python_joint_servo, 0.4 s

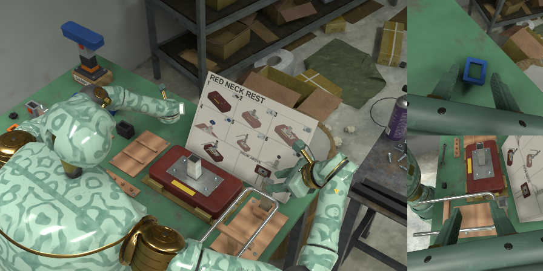R joints 66 63 -41 90 -97 115 -104, 470 -295 261, -7 74 -67, 100 9 -1, 47. L joints 90 15 -129 51 -146 65 94, 710 303 25, 58 50 -64, 67 -74 1, 53. Torso joints 324. Base. Camera -290 -664 1298, 54 44 -72, 61 -79 -2
right.servo_j([1.157, 1.092, -0.719, 1.570, -1.690, 2.009, -1.819])
right.gripper.move(0.047)
left.servo_j([1.576, 0.255, -2.260, 0.882, -2.555, 1.134, 1.634])
left.gripper.move(0.053)
torso.move(0.324)
base.move(0.000, 0.000, 0.000)

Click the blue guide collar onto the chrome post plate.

left.servo_j([1.491, 0.208, -2.221, 0.679, -2.504, 1.037, 1.561])
left.gripper.move(0.048)
